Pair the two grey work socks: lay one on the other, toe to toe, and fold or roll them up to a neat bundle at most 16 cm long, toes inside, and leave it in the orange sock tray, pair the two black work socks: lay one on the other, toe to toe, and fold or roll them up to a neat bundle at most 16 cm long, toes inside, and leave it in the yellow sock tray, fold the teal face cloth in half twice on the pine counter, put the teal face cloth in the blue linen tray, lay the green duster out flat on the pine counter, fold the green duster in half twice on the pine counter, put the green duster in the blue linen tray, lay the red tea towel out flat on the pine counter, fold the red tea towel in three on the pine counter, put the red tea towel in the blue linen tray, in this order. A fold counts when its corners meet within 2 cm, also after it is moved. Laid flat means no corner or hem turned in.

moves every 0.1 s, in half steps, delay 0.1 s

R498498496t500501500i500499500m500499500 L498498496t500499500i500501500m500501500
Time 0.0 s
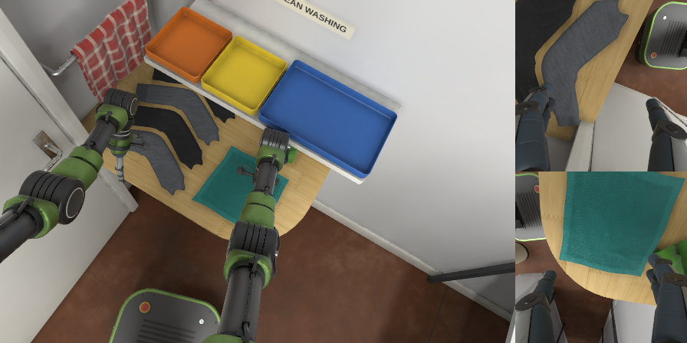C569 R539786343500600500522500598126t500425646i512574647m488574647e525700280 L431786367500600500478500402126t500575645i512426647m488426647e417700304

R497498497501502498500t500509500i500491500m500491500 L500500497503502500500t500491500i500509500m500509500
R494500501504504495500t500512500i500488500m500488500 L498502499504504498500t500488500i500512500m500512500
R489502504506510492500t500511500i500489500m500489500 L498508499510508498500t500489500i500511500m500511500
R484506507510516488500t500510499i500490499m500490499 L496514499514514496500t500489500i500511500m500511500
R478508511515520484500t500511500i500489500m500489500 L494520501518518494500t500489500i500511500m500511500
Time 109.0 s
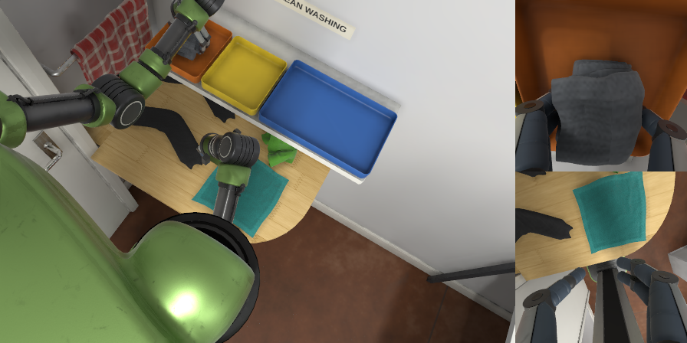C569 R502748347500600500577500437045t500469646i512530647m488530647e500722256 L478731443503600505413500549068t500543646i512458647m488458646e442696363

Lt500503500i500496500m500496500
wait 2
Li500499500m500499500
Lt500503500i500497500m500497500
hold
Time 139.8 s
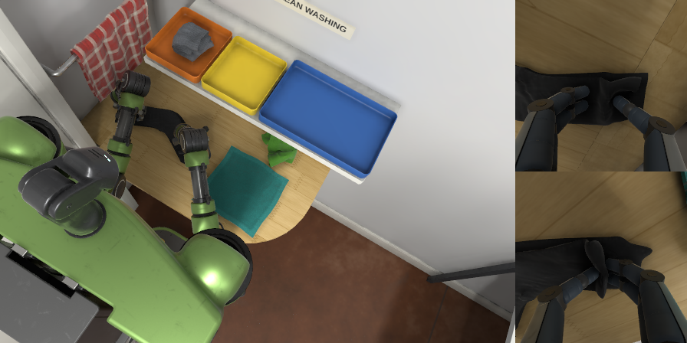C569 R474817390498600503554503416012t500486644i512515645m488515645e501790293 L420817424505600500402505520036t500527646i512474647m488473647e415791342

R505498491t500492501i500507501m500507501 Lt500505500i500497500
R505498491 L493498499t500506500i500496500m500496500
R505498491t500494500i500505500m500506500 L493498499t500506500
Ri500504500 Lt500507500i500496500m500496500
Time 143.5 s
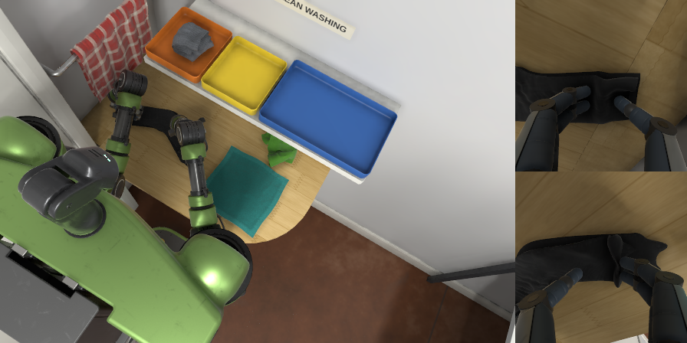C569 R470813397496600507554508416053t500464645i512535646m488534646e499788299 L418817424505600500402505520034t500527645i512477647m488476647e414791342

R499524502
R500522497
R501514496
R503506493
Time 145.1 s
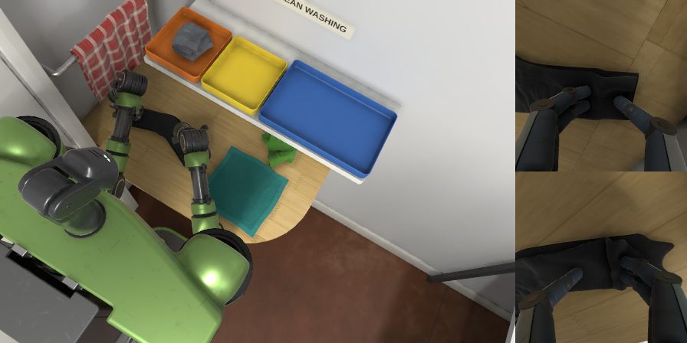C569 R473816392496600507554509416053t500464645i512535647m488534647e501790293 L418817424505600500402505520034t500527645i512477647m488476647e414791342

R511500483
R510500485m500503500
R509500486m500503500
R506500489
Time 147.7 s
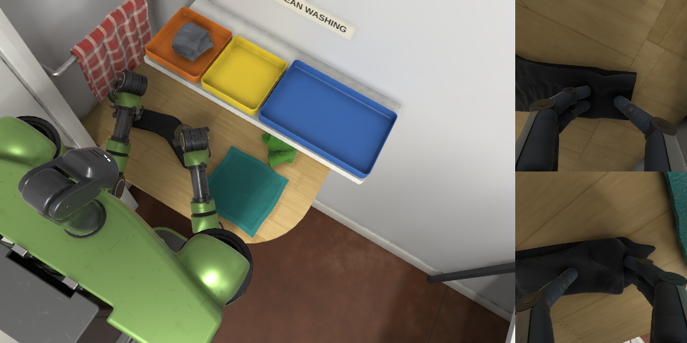C569 R476817388501600499554498416068t500456646i512541647m488542647e501790294 L418817424505600500402505520034t500527645i512477647m488476647e414791342

R503500493
R503498493t500495500i500504500m500504500
R503498493t500497499
R503498493t500496499i500504500m500504500
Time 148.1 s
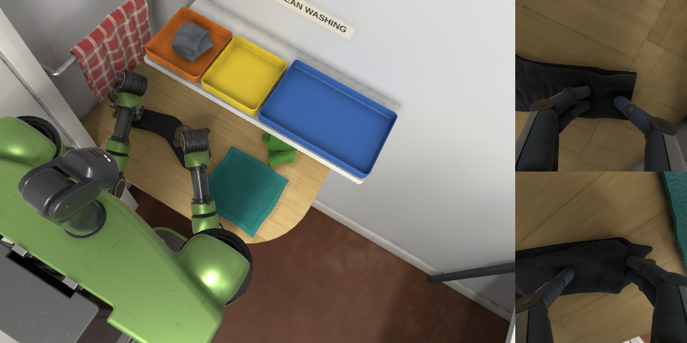C569 R476817387501600499554498416078t500450645i512545647m488545647e501790293 L418817424505600500402505520034t500527645i512477647m488476647e414791342

R505500494
R505498494t500500501
Rt500502501
R501498496
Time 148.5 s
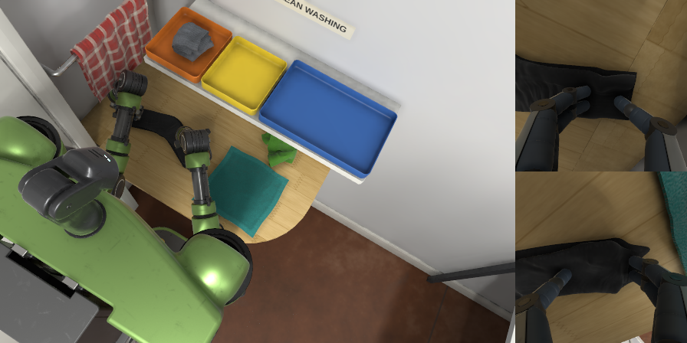C569 R477817386501600499554498416082t500449646i512547647m488548647e501790292 L418817424505600500402505520034t500527645i512477647m488476647e414791342

hold
Rt500505500i500497500m500497500
Rt500508500i500494500m500494500
Rt500509500i500493500m500493500
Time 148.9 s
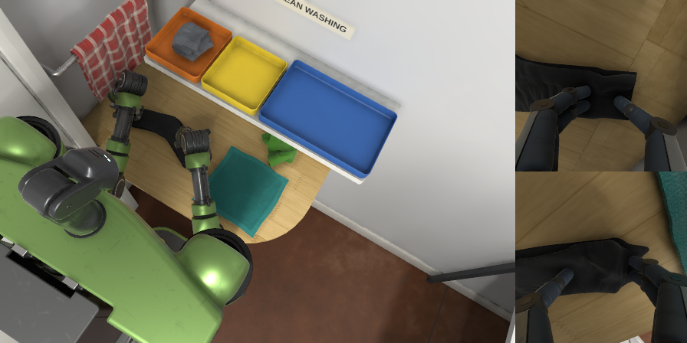C569 R477817386501600499554498416075t500453646i512545647m488545647e501790292 L418817424505600500402505520034t500527645i512477647m488476647e414791342

Ri500494500m500494500
Rt500504499i500495499m500495499
Rt500503499i500496499m500496499
Ri500497500m500497500
Rt500502500i500497500m500497500
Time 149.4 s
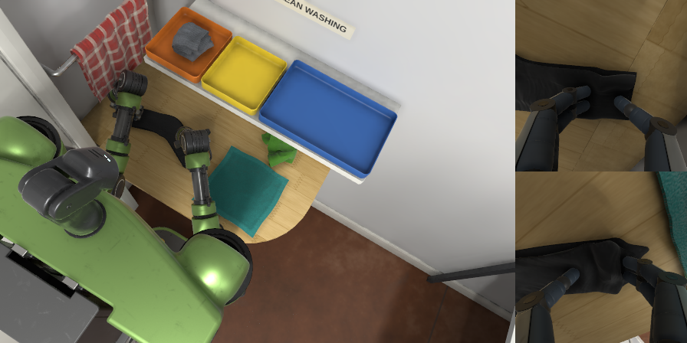C569 R477817386501600498554498416059t500461645i512537646m488537646e501790292 L418817424505600500402505520034t500527645i512477647m488476647e414791342

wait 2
R500500500i500501500m500500501 L501496498502500501500
R499502502i500501500m500501500 L501494498503502503500
R499504502m500501500 L501488498506502505500
R497504503m500499500 L500484497506502508500
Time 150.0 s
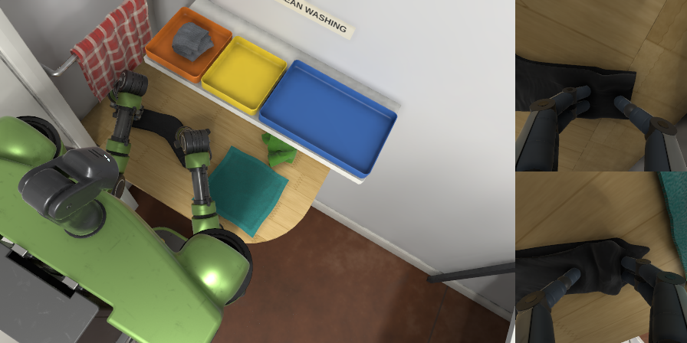C569 R476817386501600498554498416058t500462645i512537646m488537647e501790292 L418816424504600501402504520034t500527645i512477647m488476647e414791342

R497502503t500506500i500495500m500495500 L501482496510502510500
Rt500513498i500489499m500489499 L501480496511504512500t500502500i500494500m500495500
R497500503t500523494i500481496m500481496 L504480495512506510500t500508500i500489500m500490500
R497500503t500527492i500478495m500478495 L504478495511508509500
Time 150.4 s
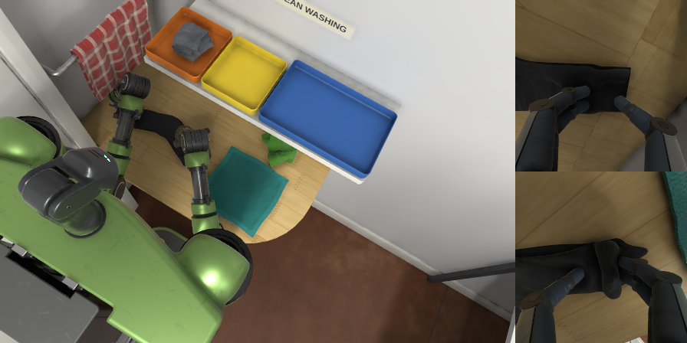C569 R476818387501600499554498416036t500474643i512527645m488527645e501790293 L418814424499600507403497522041t500530645i512472647m488472647e415792340

R497500503t500518495i500484497 L505480491511510509500
R497500503t500506499i500492499m500492499 L506480487511510509500m500497500
R496500502t500496503i500501502m500501502 L508482484511512509500
R496498502t500488505i500508503m500508503 L508482481511512509500
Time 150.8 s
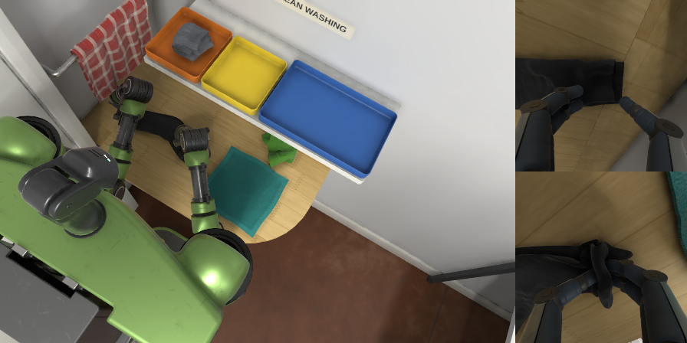C569 R476818388501600498554498416008t500489640i512514643m488513643e501790294 L419811423495599512404491527052t500535645i512466647m488466647e414792336

R497498503t500485506i500512504m500512504 L509482479511512509500
R497498503t500490504i500509503m500508503 L509484479511512509500
R497500503t500493503i500506502 L510484478511510509500
R497500503t500497501i500502500 L509484476509512508500
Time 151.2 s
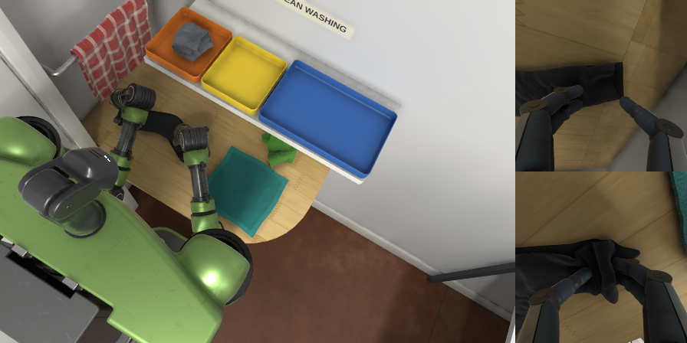C569 R475817389501600499554498416029t500477645i512523647m488523647e500790294 L420808421491598518406486532052t500535645i512466647m488466647e414793333

R497502503t500504499i500496499m500496499 L509482476509512508500
R497502503t500511496i500490497m500490497 L507484475509512508500
R496502502t500519493i500483495m500484495 L507484475506512505500
R496500502t500525488i500478492m500479492 L506484474502514501500
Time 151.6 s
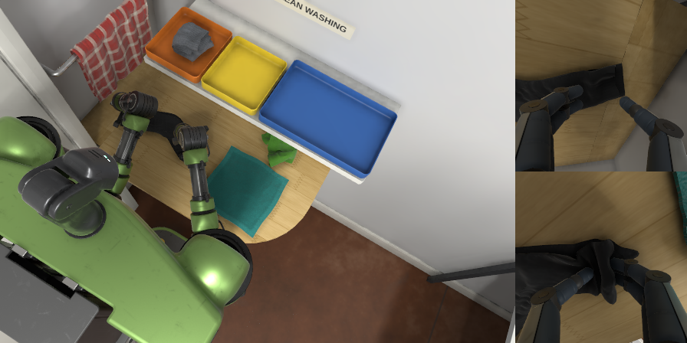C569 R475818389501600498554498416011t500486642i512515644m488515644e500789295 L421806417488596524410480538052t500535645i512466647m488466647e412794326

R496498502t500521490i500482493m500482493 L506482471498514499500
R497498503t500515494i500486496m500486495 L504482470497514497500
R497498503t500513495i500488496 L504482467497514497500
R497498503t500515493i500486495m500485494 L502482466495516496500
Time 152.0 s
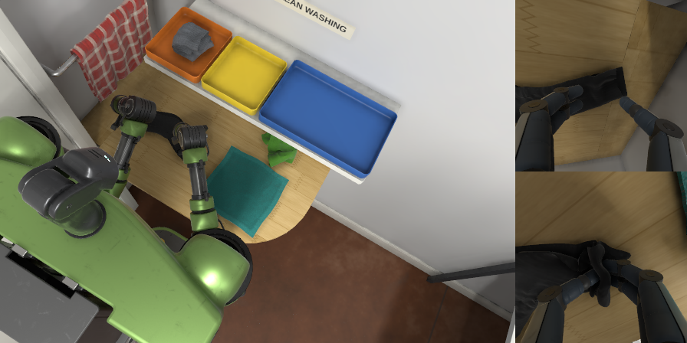C569 R474818390501600498554498416000t500493640i512510644m488510644e500789296 L422804413491597524412481544052t500535645i512466647m488466647e411794324

R497498503t500518490i500483492m500482492 L503484464494516498500
R497500503t500519490 L502484463494516498500
R497500503i500483492m500482492 L501484464496514499500
R497500503 L499486466497512497500
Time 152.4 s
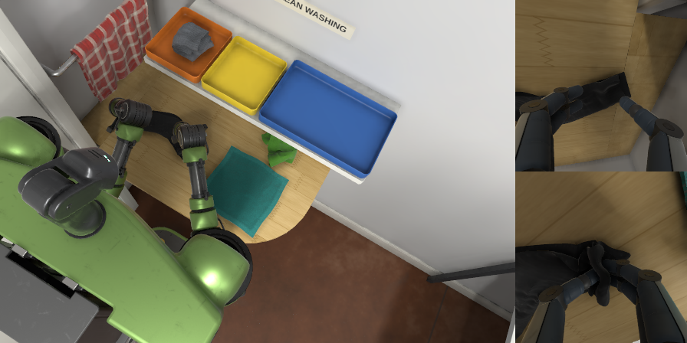C569 R474818391501600498554498416000t500493641i512509644m488510644e500789297 L422801407494597522416483552052t500535645i512466647m488466647e409794319

Rt500519489i500482492 L500488472497510497500
Rm500481491 L500492477
L501494486498504499500
Rt500520489
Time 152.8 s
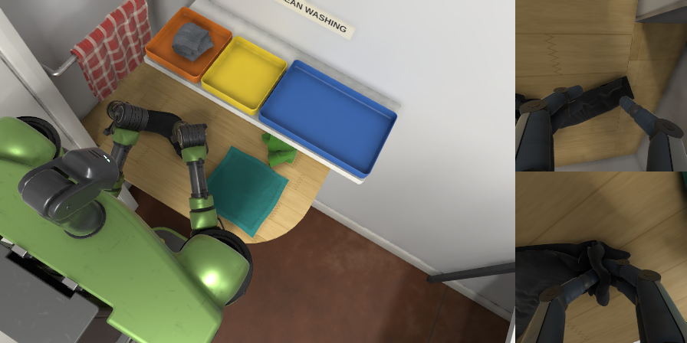C569 R473818391501600498554498416000t500493641i512509644m488510644e500789297 L422800404496598521419485556052t500535645i512466647m488466647e407794317

hold
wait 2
R498494499i500481491
R498490499
R498482499
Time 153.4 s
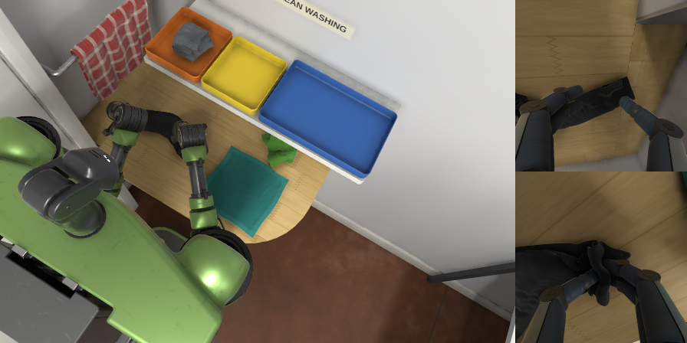C569 R473817391501600498554498416000t500493641i512509644m488510645e499789297 L422799403496598520419485556052t500535645i512466647m488466647e407794316

R500478497
R500470497m500481491
R501466496503498500500
R501462496506498499500
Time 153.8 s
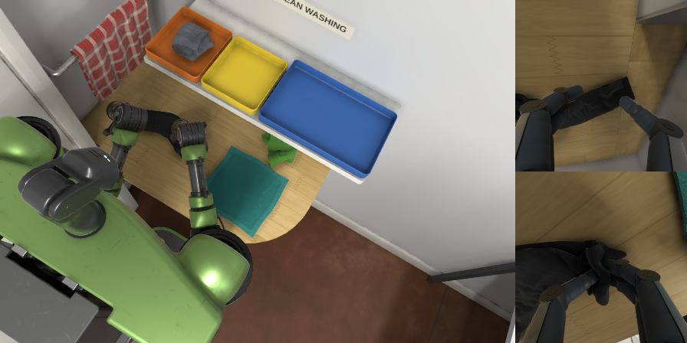C569 R473813391501600499554498416000t500493641i512509644m488509645e499788298 L422799403496598520419485556052t500535645i512466647m488466647e407794316

R499462494506496499500
R498462493506496499500
R496462492506496499500
R496466489
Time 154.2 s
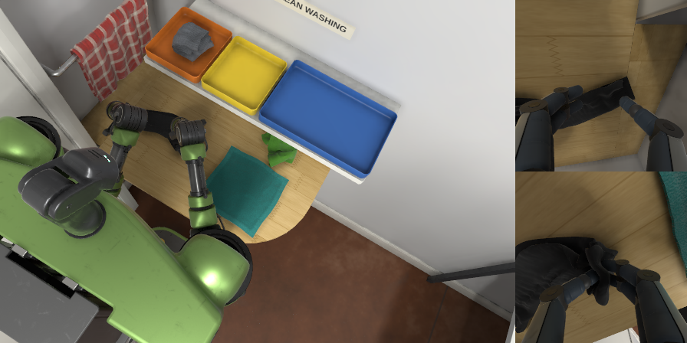C569 R473808391502600502556501417000t500493641i512509644m488509645e499788298 L422799403496598520419485556052t500535645i512466647m488466647e407794316

R498468490504498498500
R496474492504498498500
R498480493
hold
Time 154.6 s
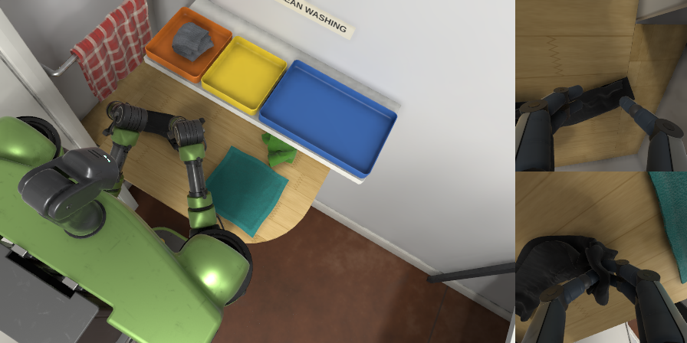C569 R472804390502600504557502418000t500493641i512509644m488509645e499788298 L422799403496598520419485556052t500535645i512466647m488466647e407794316

hold
R500496497
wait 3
L500498497
R501500498 L500494497
Re502490494 L500486497e500488500
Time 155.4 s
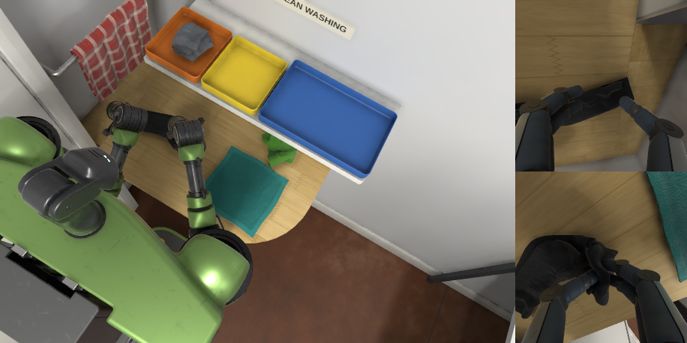C569 R472803390502600504557502418000t500493641i512509644m488509645e498788299 L422799403496598520419485556052t500535645i512466647m488466647e407794316

Re503482490 L500478497e500478500
Re504474485 L500470497e498468499
Re504468483 L500464497e498462499
R500500497e504464483 L501458498e500458500
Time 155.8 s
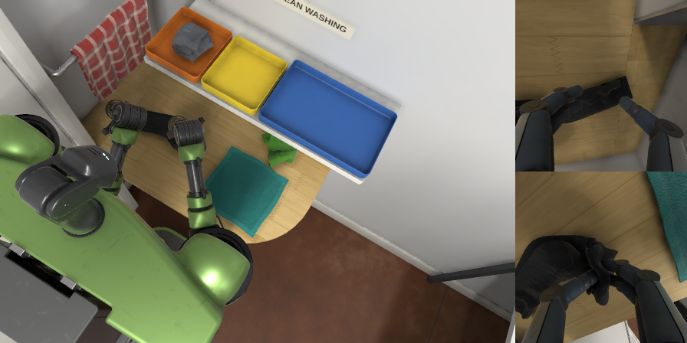C569 R472803390502600504557502418000t500493641i512509644m488509645e499785297 L422796403496598520419485556052t500535645i512466647m488466647e407790316

Re505458481 L501452498e500452500
Re505454478 L501448498e500448500
Re505450478 L500442497e500444500
Re505448481 L500440497e500442500
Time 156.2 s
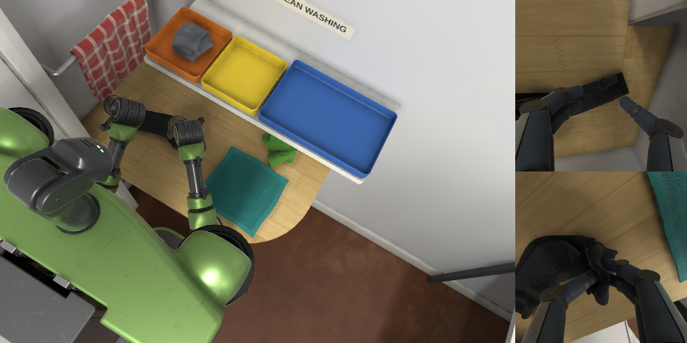C569 R472803390502600504557502418000t500493641i512509644m488509645e500778294 L422789404496598520419485556052t500535645i512466647m488466647e407782316

Re505448481 L500440497e500442500
Re504448483 L500440497e502442501
Re504448483 L501442498e500442500
Re504446485 L501442498e500442500
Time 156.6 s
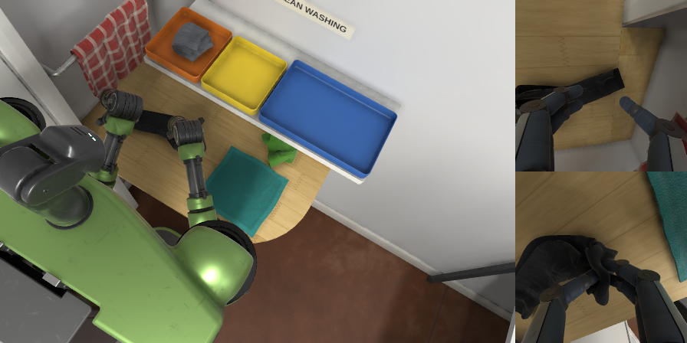C569 R472803390502600504557502418000t500493641i512509644m488509645e500772292 L422781403496598520419485556052t500535645i512466647m488466647e407775316

Re503450487 L501446498e500446500
Re503454490 L500452497e500452500
Re502462491 L500458497e500460500
Re502468494 L500466497e500466500
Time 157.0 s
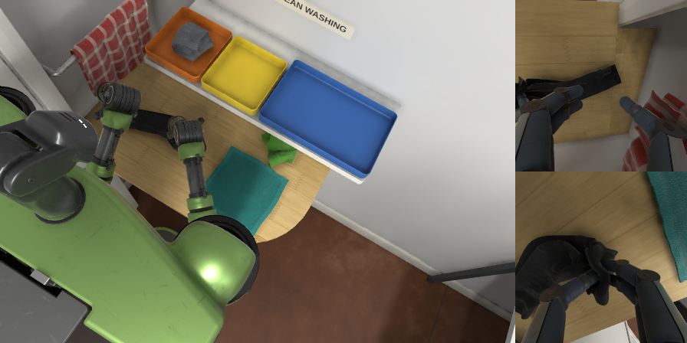C569 R472803390502600504557502418000t500493641i512509644m488509645e500764290 L422772404496598520419485556052t500535645i512466647m488466647e407767316

R501496498 L500472497e500474500
L500480497e500482500
hold
hold
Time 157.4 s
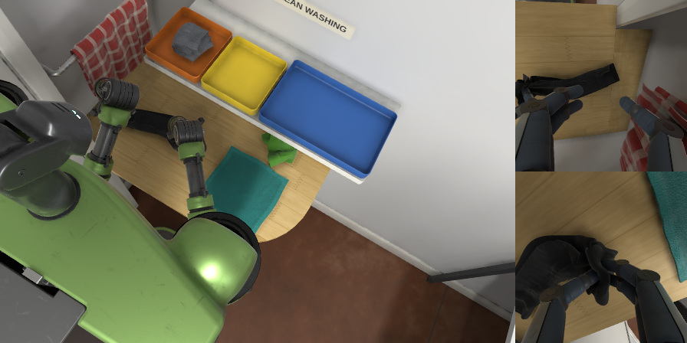C569 R472803390502600504557502418000t500493641i512509644m488509645e501759289 L422768403496598520419485556052t500535645i512466647m488466647e407762316

hold
hold
R501494496500498500500
R503490493500496500500
R507482488499492502500
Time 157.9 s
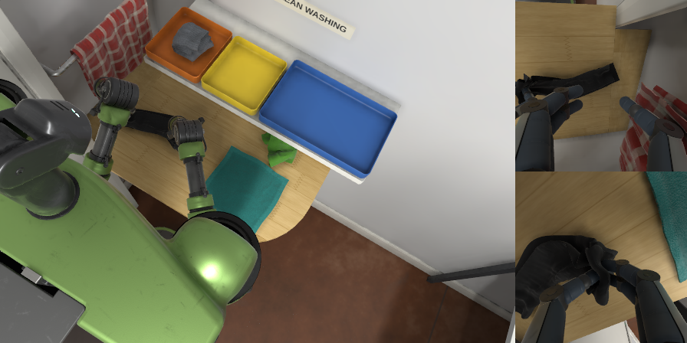C569 R472802389502600504557502418000t500493641i512509644m488509645e501759289 L422767403496598520419485556052t500535645i512466647m488466647e407761316

R510476485499488502500
R512470482496486502500
R514468480495484503500
R515468479493482502500m500481491
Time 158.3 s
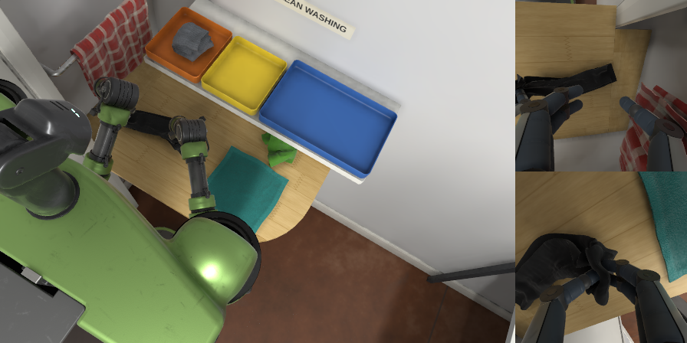C569 R474799387501600503563501422000t500493641i512509644m488509645e502759289 L422767403496598520419485556052t500535645i512466647m488466647e407761316

R518468478496480502500
R518468478497480500500
R516470480499478502500
R516472480499478502500t500521488
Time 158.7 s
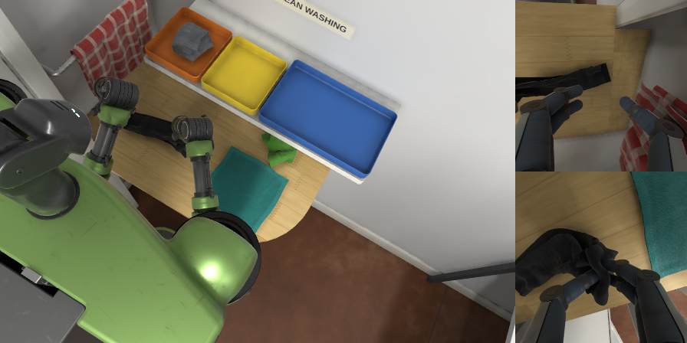C569 R476794385500600501570500428000t500493641i512509644m488509645e502759289 L422767404496598520419485556052t500535645i512466647m488466647e407761316

R518472481500478500500
R518474481500478500500
R520476482500478500500
R518478484498480499500
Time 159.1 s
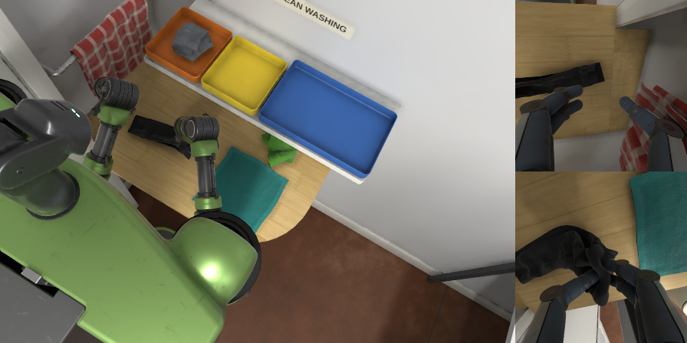C569 R479790382500600501578501437000t500493641i512509645m488509645e503759288 L422767403496598520419485556052t500535645i512466647m488466647e407761316

R517482485498482499500
R512484489498486499500
R510488490500490500500
R505492494500494500500
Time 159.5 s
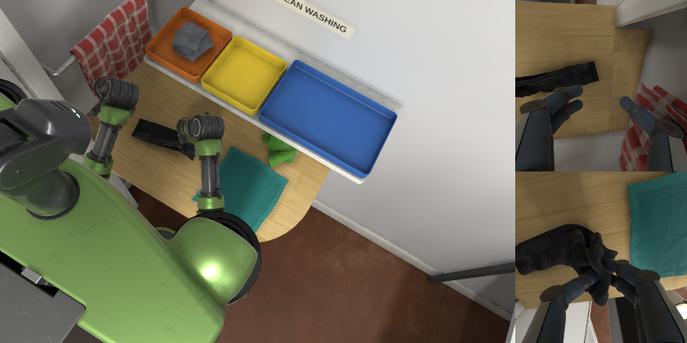C569 R481788380500600500583500445000t500493641i512509645m488509645e504759288 L422767403496598520419485556052t500535645i512466647m488466647e407761316

R504496495500496500500
hold
hold
hold
hold
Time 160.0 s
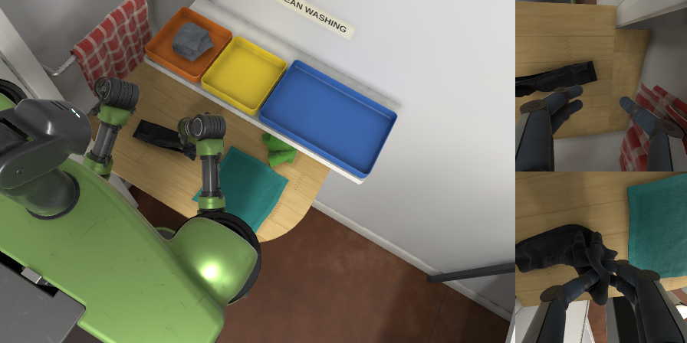C569 R482787380500600500585500447000t500493641i512509645m488509645e504759289 L422767403496598520419485556052t500535645i512466647m488466647e407761316

R494498501500498500500
R488498506500496500500
R480500512500494500500
R472502519500492500500
R464504525502488501500
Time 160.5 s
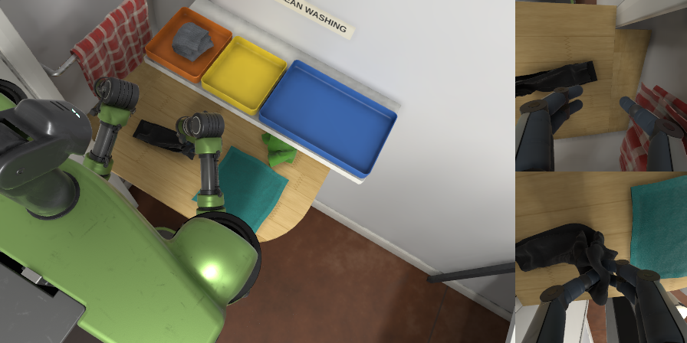C569 R480787381500600500586500449000t500493641i512509645m488509645e503759291 L422767403496598520419485556052t500535645i512466647m488466647e407761316

R459506528502486501500
R456508529502486501500
R456510529500486500500
R456514529500488500500
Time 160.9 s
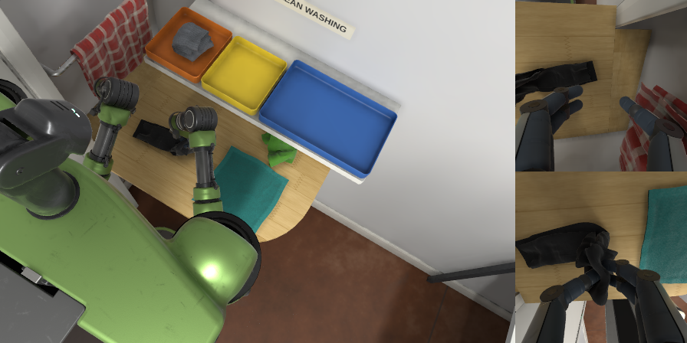C569 R474789385500600500589500454000t500493641i512509645m488509645e502757295 L422767404496598520419485556052t500535645i512466647m488466647e407761316

R455518530500488500500
R456522529502490501500
R454524527502490501500
R457528524502490501500
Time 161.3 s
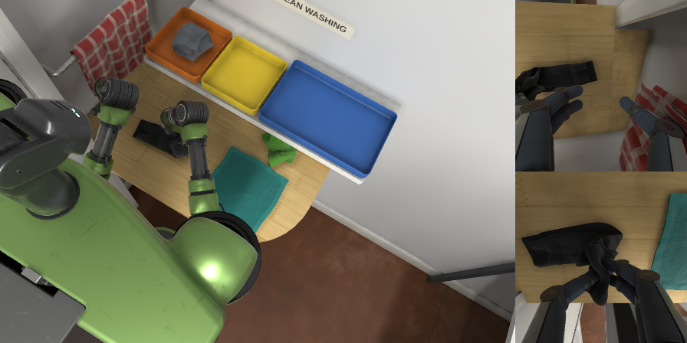C569 R466792391500600500592500460000t500493641i512509645m488509645e499755301 L422767404496598520419485556052t500535645i512466647m488466647e407761316

R459528526502490501500
R461532523500490500500
R463532524500492500500
R467536522500494500500
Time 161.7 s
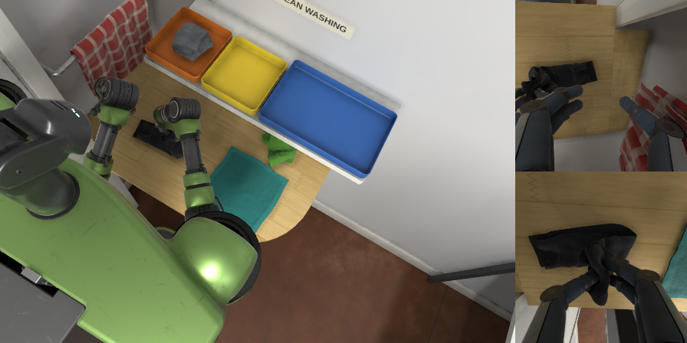C569 R460797395500600500594500465000t500493641i512509645m488509645e497753306 L422767403496598520419485556052t500535645i512466647m488466647e407761316

R467536522502494501500
R472538519 L503498497
R476534517502496501500
R483528512
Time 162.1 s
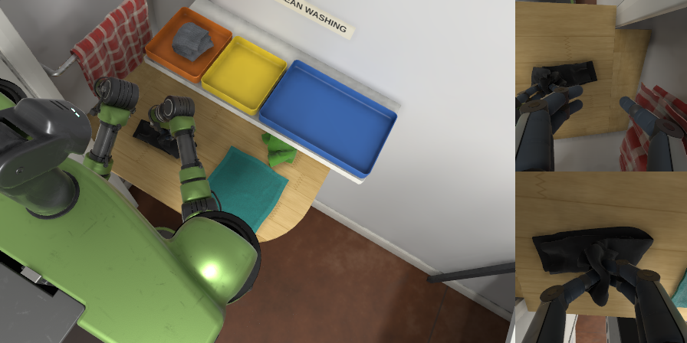C569 R455803399500600500595500468000t500493641i512509645m488509645e494751309 L422767403496598520419485556052t500535645i512466647m488466647e407761316

R487522507
R492514504
hold
hold
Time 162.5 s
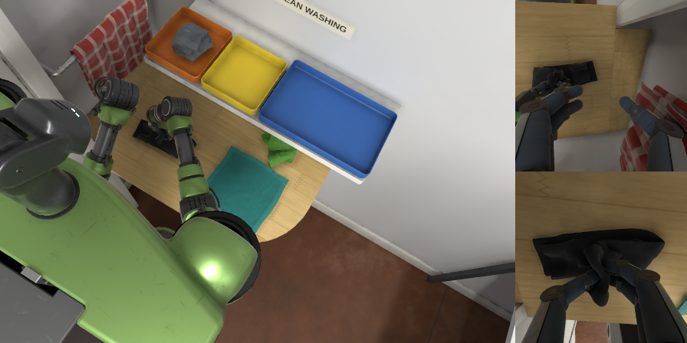C569 R453806400500600500595500468000t500493641i512509645m488509645e494750311 L422767403496598520419485556052t500535645i512466647m488466647e407761316

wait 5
R500498497500498500500
hold
R498502499
R500506500
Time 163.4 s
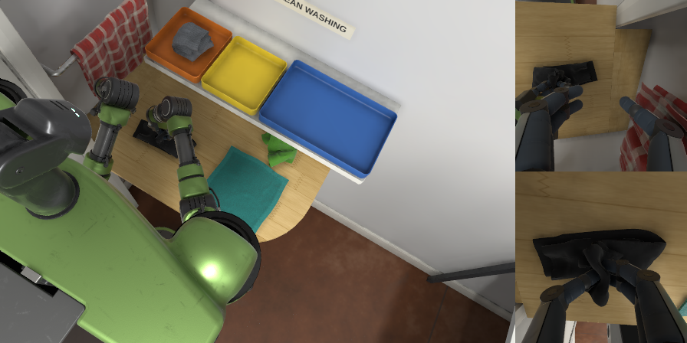C569 R453806400500600500595501468000t500493641i512509645m488509645e494750311 L422767403496598520419485556052t500535645i512466647m488466647e407761316

R499510502
R499514502
R496516502
R496520502
